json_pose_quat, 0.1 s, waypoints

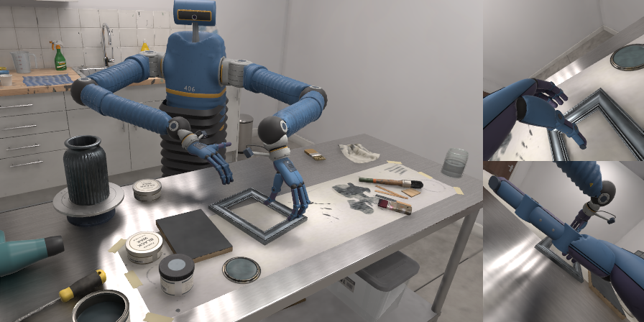R 754 329 34, 12 40 -91, 52 75 40, 80, tips 143 16 43, 23 111 142, 6 111 142, -11 112 137. L 936 570 67, 5 -12 -99, -53 -85 7, 80, tips 15 6 142, 23 -89 142, 6 -89 142, -10 -90 138. Camera 1888 617 647, -90 -16 -42, -20 98 6
{"right": {"position": [0.754, 0.329, 0.034], "rotation": [0.003, 0.280, 0.936, 0.214], "gripper": 0.080, "thumb": [0.143, 0.016, 0.043], "index": [0.023, 0.111, 0.142], "middle": [0.006, 0.111, 0.142], "ring": [-0.011, 0.112, 0.137]}, "left": {"position": [0.936, 0.570, 0.067], "rotation": [0.050, 0.960, -0.273, 0.043], "gripper": 0.080, "thumb": [0.015, 0.006, 0.142], "index": [0.023, -0.089, 0.142], "middle": [0.006, -0.089, 0.142], "ring": [-0.010, -0.090, 0.138]}}

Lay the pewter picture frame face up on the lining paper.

{"right": {"position": [0.753, 0.335, 0.020], "rotation": [0.003, 0.281, 0.935, 0.215], "gripper": 0.081, "thumb": [0.143, 0.015, 0.044]}, "left": {"position": [0.935, 0.576, 0.055], "rotation": [0.048, 0.960, -0.272, 0.042], "middle": [0.006, -0.089, 0.141]}}
